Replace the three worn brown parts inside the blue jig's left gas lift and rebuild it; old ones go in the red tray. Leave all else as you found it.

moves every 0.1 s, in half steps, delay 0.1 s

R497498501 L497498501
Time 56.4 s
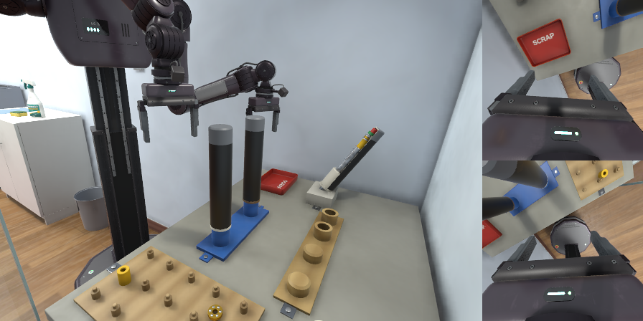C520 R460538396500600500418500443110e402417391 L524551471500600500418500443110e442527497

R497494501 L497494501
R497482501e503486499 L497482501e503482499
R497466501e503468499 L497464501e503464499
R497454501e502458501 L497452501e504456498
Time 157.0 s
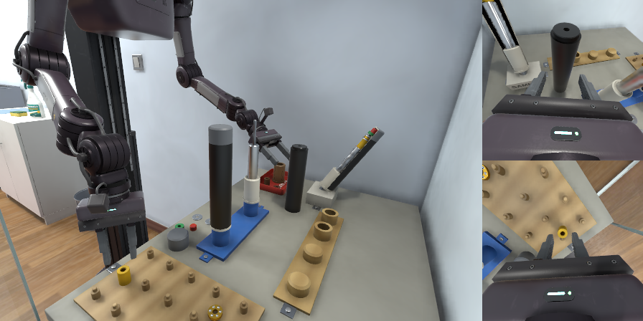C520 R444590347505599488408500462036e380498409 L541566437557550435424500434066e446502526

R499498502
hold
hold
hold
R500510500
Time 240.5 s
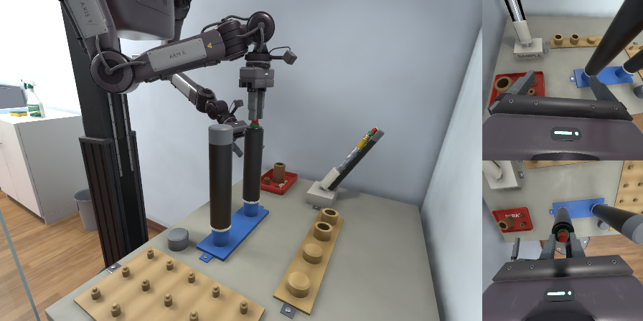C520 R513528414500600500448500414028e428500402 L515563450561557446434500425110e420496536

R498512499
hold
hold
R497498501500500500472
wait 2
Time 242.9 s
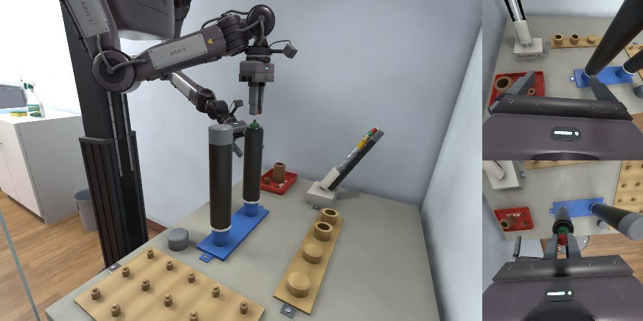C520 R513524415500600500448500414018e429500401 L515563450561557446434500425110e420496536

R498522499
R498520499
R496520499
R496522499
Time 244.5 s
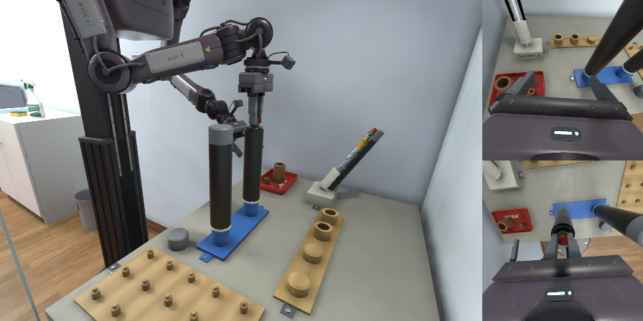C520 R513531415501600500448500414018e427501402 L515563450561557446434500425110e420496536

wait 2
R496516499
R496508499
R497502498
R497496498
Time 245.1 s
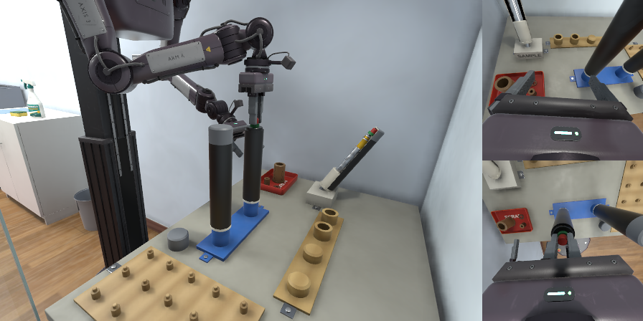C520 R513531415501600500448500414018e427500402 L515563450561557446434500425110e420496536

R496494499
hold
hold
hold
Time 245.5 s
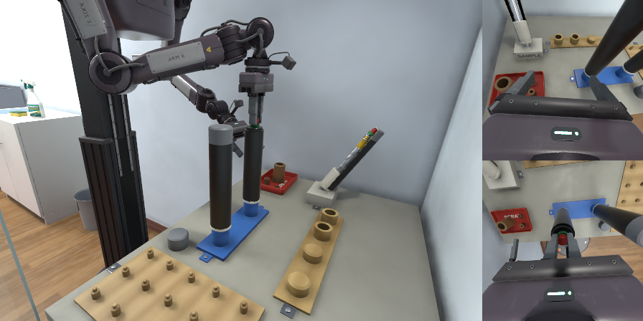C520 R513531414501600500448500414018e427501402 L515563450561557446434500425110e419496537

hold
R500494500
hold
R498494499
hold
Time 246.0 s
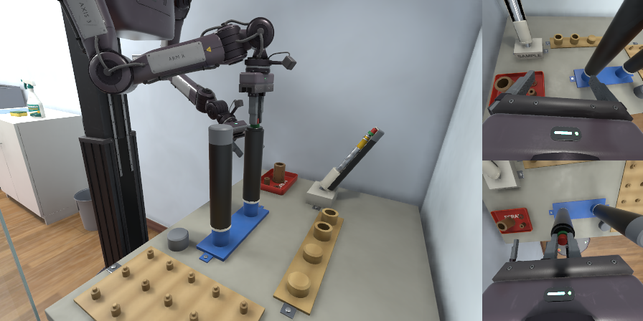C520 R514531414500600500448500414018e427500402 L515563450561557446434500425110e419496537

hold
R497498501
R497502501500500500513
hold
R498504499
hold
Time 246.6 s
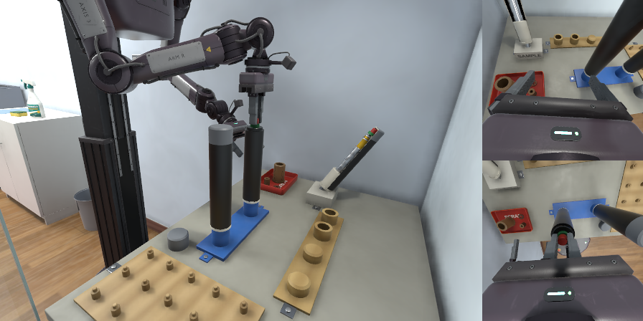C520 R514531414501600500448500414018e427500402 L515563450561557446434500425110e419496536

hold
hold
R495500497
R495490497
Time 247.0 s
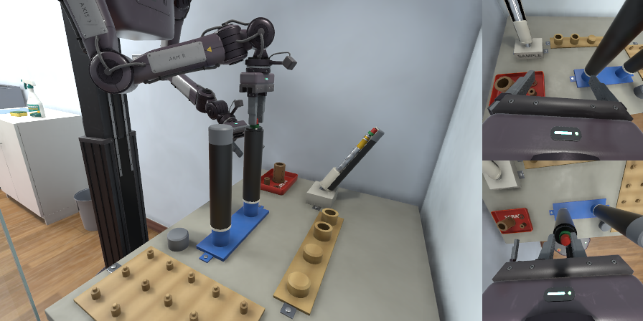C520 R514531415501600500448500414031e428500402 L515563450561557446434500425110e420496536

R494476498500500500535
R487460498499500497500
R473458497498502496500
R446476490494502491500
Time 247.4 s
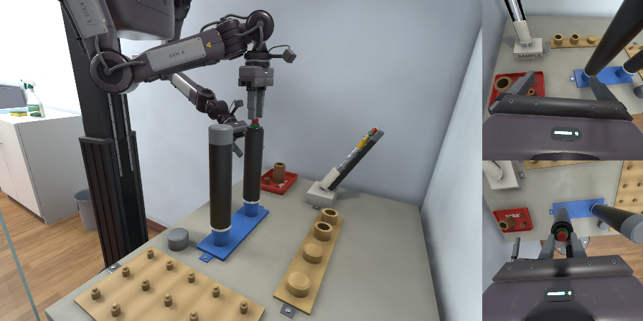C520 R513527414501600500448500414031e428500401 L515563450561557446434500425110e420496536

R422496484490502486500
R405508480489504483500
R402512478489504483500
R408528472490502486500
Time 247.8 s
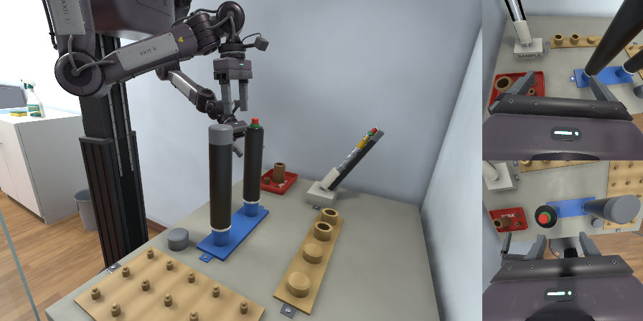C520 R500523412509599494447500415066e411502391 L515563450561557446434500425110e419496537

R419546467492502490500
R439566462
R457580457500502500500
R467586456
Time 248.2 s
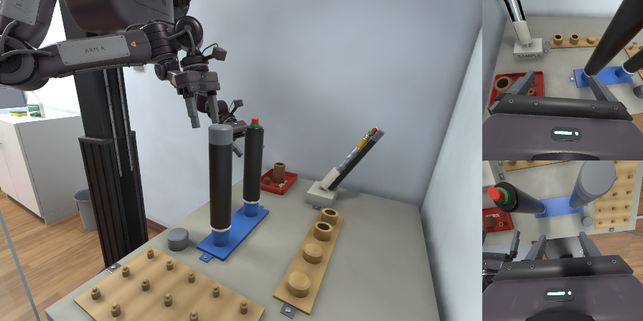C520 R480533403519597488445500416066e387497380 L515563450561557446434500425110e420496536

R471586457502502501500
R471588454501502503500
R471590454501502503500
R471588454501502503500e487500559
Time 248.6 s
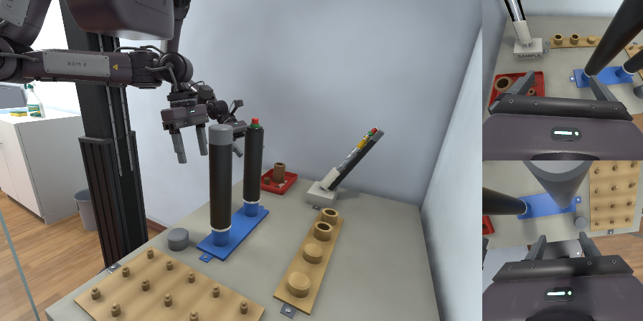C520 R473553393517598489444500417066e374495392 L515563450561557446434500425110e420496536

R470588456501502503500e498500547
R471590457502502501500e507504536
R475588462502502501500e515508524
R483582472e521510509
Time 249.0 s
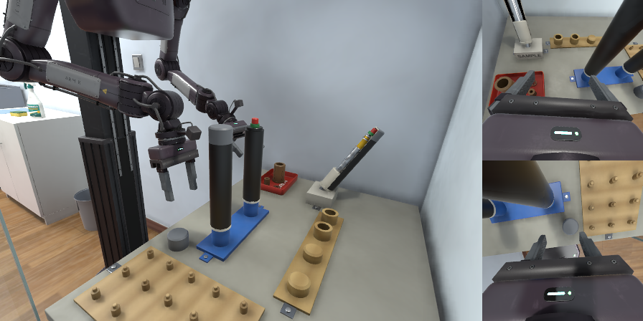C520 R467574383515598490443500418066e373495404 L515563450561557446434500425110e420496536

R488572485e521508497
R494550494500500500500
R498528499
R499512502
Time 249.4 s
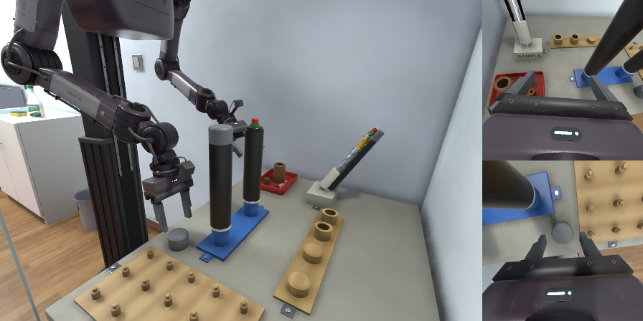C520 R465589378514598490442500418066e378497405 L515563450561557446434500425110e420496536

hold
hold
hold
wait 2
R498496503
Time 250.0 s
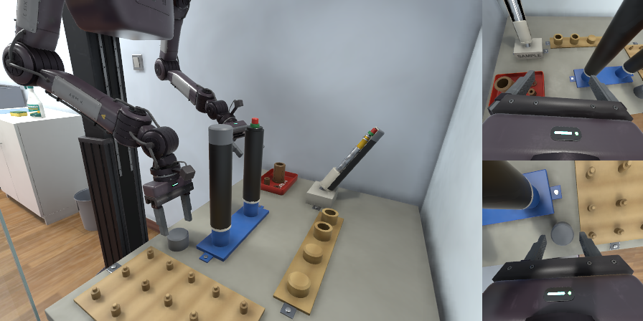C520 R465591378514598490442500418066e378498405 L515563450561557446434500425110e420496536

hold
hold
hold
R500510500
R500524500
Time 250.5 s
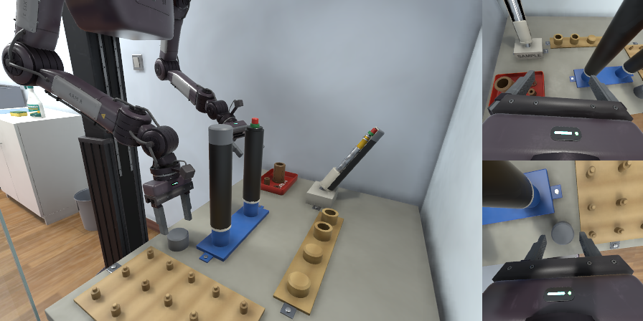C520 R465591379514598490442500418066e378497405 L515563450561557446434500425110e420496536

R499536502
R497540501
R497532501
R499520502
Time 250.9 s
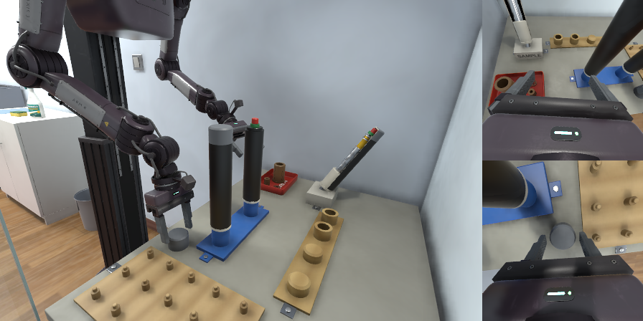C520 R465598379514598490442500418066e381499404 L515563450561557446434500425110e420496536

R500508500
hold
hold
R497498501500500500460
R497500501500500500460
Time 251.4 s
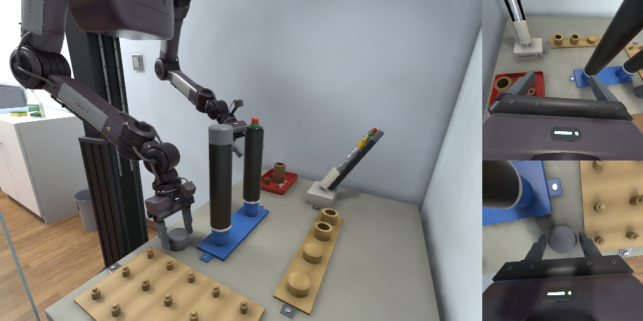C520 R465601379514598490442500418066e383499404 L515563450561557446434500425110e420496536

R499500502500500500460
hold
R499498502500500500460
R498498499500500500490
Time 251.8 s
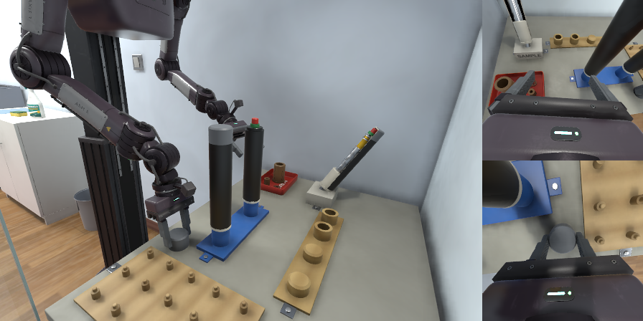C520 R465601379514599490442500418053e383499404 L515563450561557446434500425110e420496536

R498498499500500500490
R499498502500500500490
hold
hold
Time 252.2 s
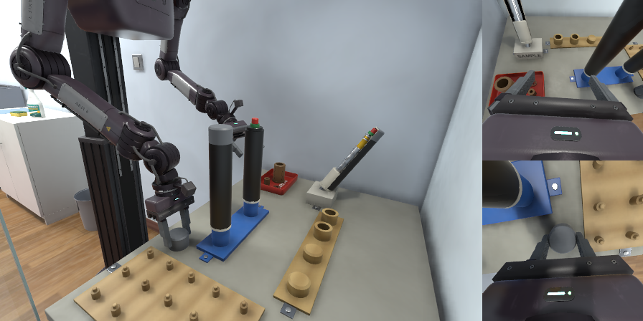C520 R465601379514599490442500418053e383499404 L515563450561557446434500425110e420496536

R498500499
hold
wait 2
R499484502
R499468502
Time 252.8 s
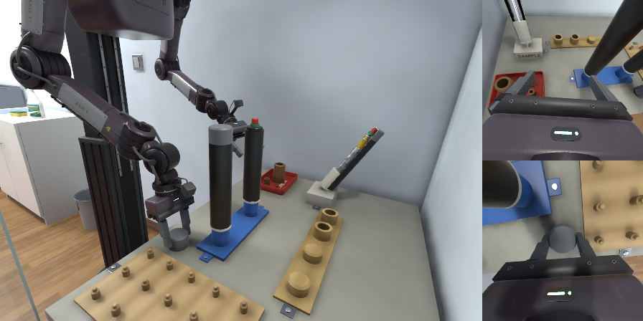C520 R465601378514599490442500418053e383499404 L515563450561557446434500425110e420496536

R499442504
R503420509498498499500
R509408518498494499500
R516404530499492497500
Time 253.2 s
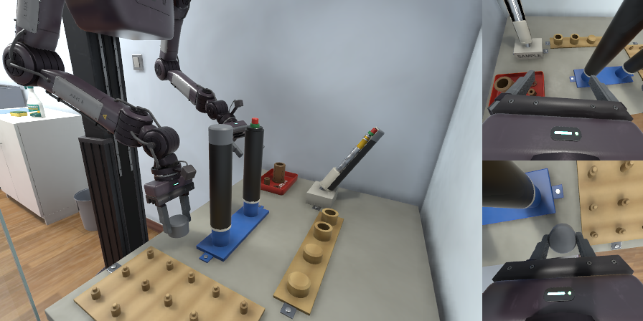C520 R465589379515598490443500418053e377497405 L515563450561557446434500425110e420496536

R520404538499490497500
R523406542498490499500
R524406543498490499500
R524406540499490497500
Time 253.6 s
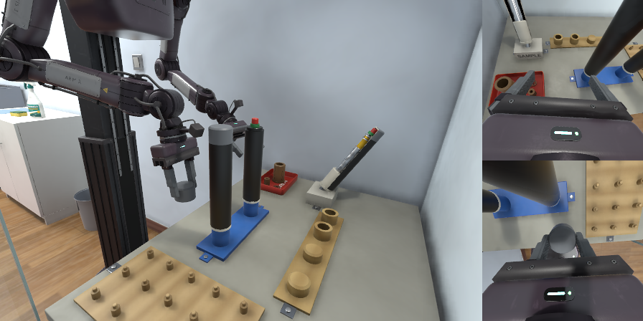C520 R470568387517598490449500414053e372495401 L515563450561557446434500425110e420496536

R523406542499490497500
R523406542499488497500
R524406540499488497500
R524406543498490499500
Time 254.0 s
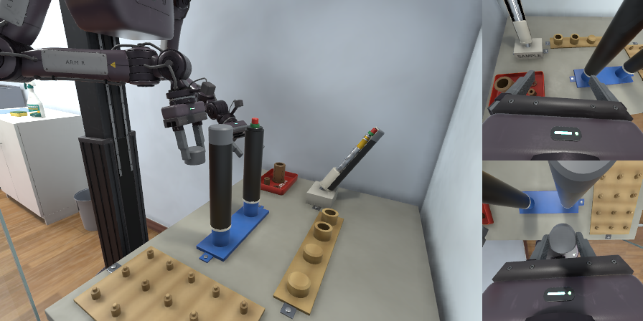C520 R474549395519598490455500411053e375495391 L515563450561557446434500425110e420496536

R532410543498490499500
R541416539501492498500
R561432538
R578450535501500503500
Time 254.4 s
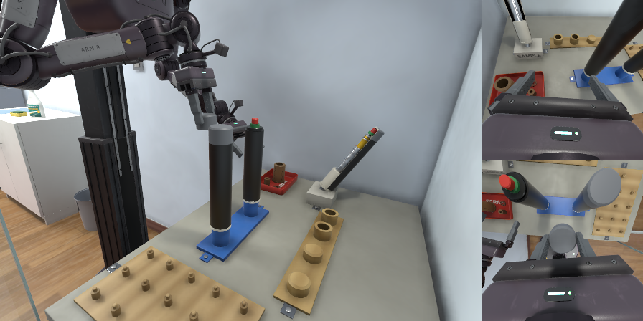C520 R481529404521597491462500407053e388498385 L515563450561557446434500425110e420496536

R592470528501504506500
R596484521504506505500
R587490517502506504500
R569496515502506501500
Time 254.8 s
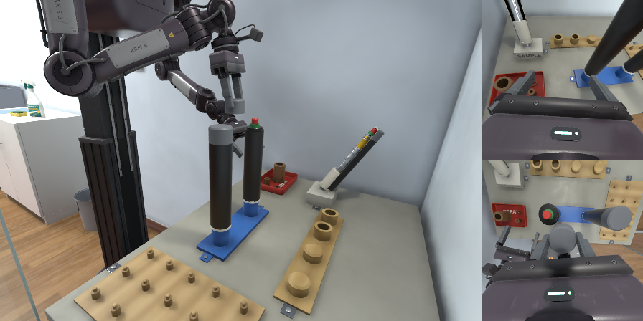C520 R502519412518598492460500408053e413502392 L515563450561557446434500425110e420496536

R542504509502504501500
R518512502
R504508501
hold
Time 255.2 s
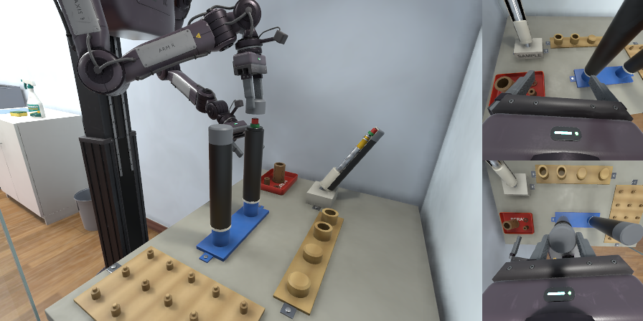C520 R513520415515599492458500409053e424501396 L515563450561557446434500425110e420496536

hold
R498500499
hold
hold
hold
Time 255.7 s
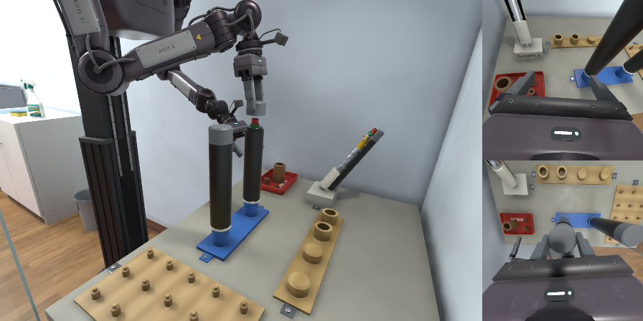C520 R514521415516598492458500409053e424501396 L515563450561557446434500425110e420496536

R497498498
hold
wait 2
R497508501
R496518499
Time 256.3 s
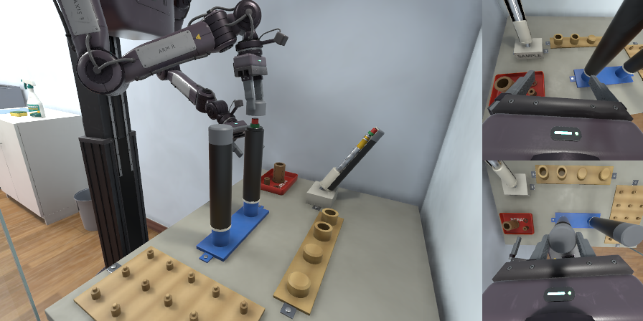C520 R513521414516598493458500409053e424501396 L515563450561557446434500425110e420496536

R496526499
R497532501
R497532501
R497526501
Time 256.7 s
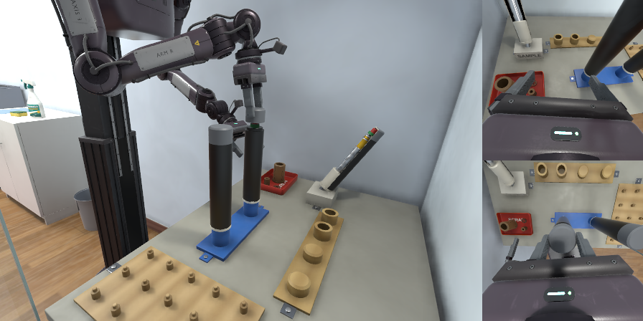C520 R513525414516598492458500409053e422501396 L515563450561557446434500425110e420496536

R497522501
R497520501
R496520499
R496530499
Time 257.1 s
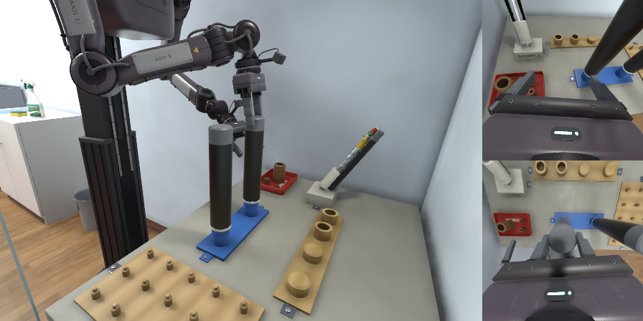C520 R513531415516598492458500409053e420501396 L515563450561557446434500425110e420496536

R496540499
R494546498
R493548500
R493546500
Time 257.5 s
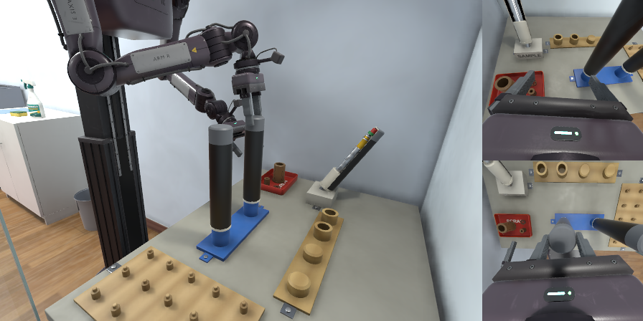C520 R513531415518598492457500409053e420501395 L514563450562557446434500425110e420496536

R494542498503500507500
R494534498
R494528498
R496524499
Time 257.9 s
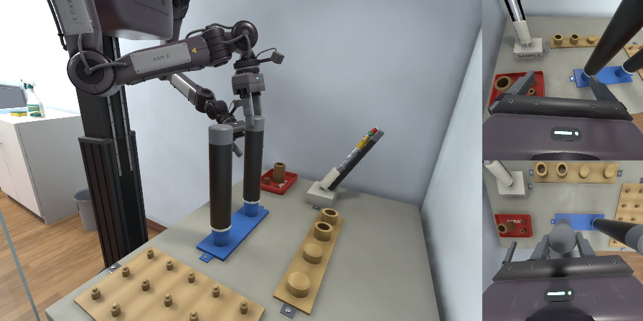C520 R513531415518598492457500410053e420502395 L514563450562557446434500425110e420496536

hold
R494524498
hold
hold
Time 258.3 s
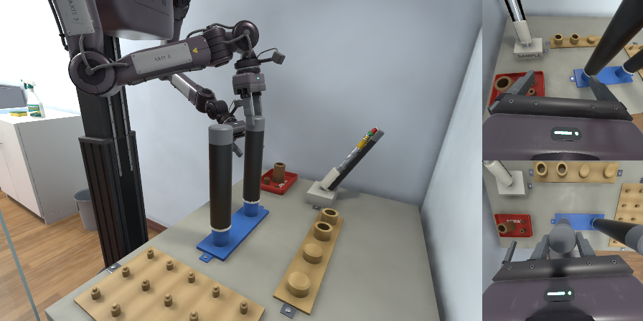C520 R513531415517598492457500410053e420502396 L515563450561557446434500425110e420496536

R494516498
R496508499
R496500499
R496494499
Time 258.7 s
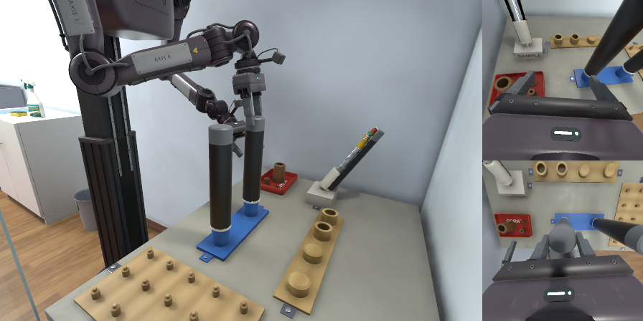C520 R513531415517598492457500410053e420502396 L515563450561557446434500425110e420496536

hold
hold
R494496501
R497500501501500503513
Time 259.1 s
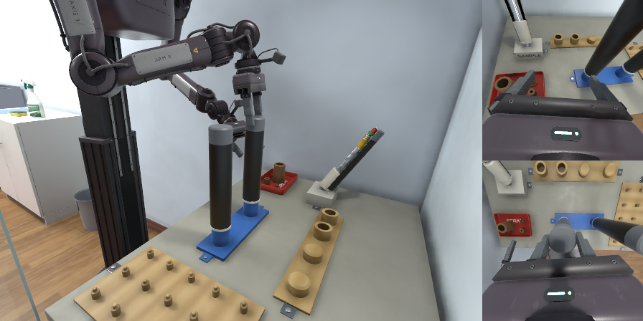C520 R513531414517598493457500410053e420502396 L515563450561557446434500425110e419496537

hold
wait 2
R496500499
hold
hold
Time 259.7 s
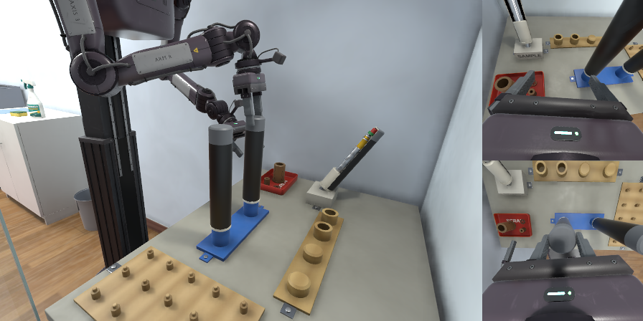C520 R514531414516598493457500410053e420502396 L515563450561557446434500425110e420496536

hold
R498496499
R498486499500500500500
R496474499500500500540
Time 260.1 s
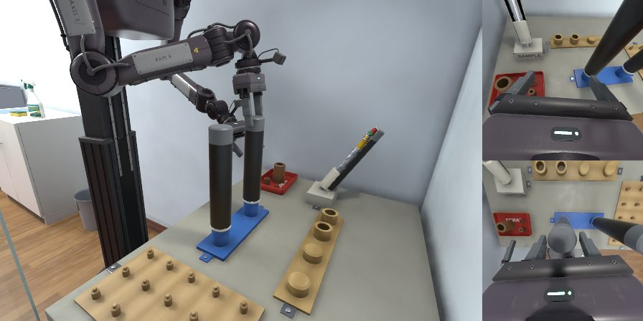C520 R513531414515599493457500410066e421502396 L515563450561557446434500425110e420496536

R486462500500500500540
R469456499500500500530
R438468495
R416484492
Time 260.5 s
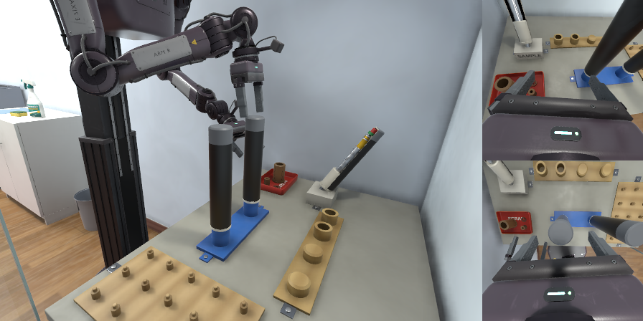C520 R510523414516599493458500409109e420501395 L515563450561557446434500425110e420496536

R412490492
R423492492
R446496495
R469498499
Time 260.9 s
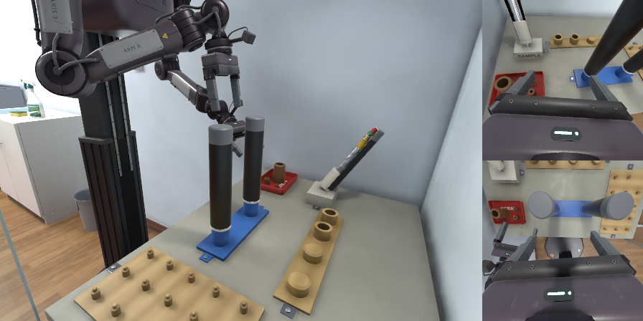C520 R494521412516598493458500409110e405502390 L515563450561557446434500425110e420496536

R486500500
hold
hold
hold
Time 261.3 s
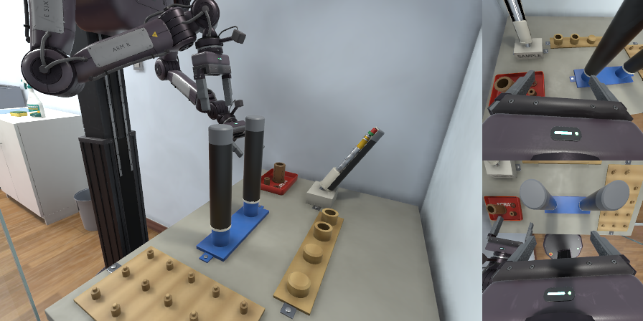C520 R488520412515599493458500409110e401502389 L515563450561557446434500425110e420496536

hold
hold
hold
hold
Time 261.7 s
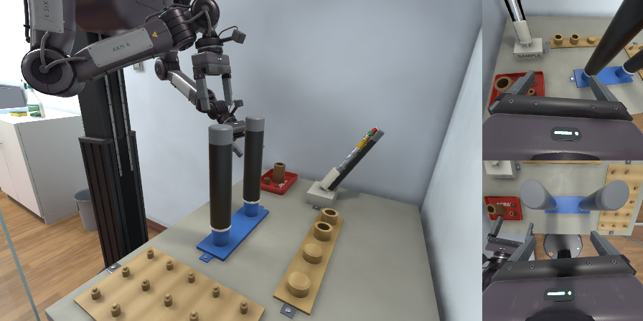C520 R488520412515599493457500409110e401502389 L515563450561557446434500425110e420496536

hold
hold
hold
hold
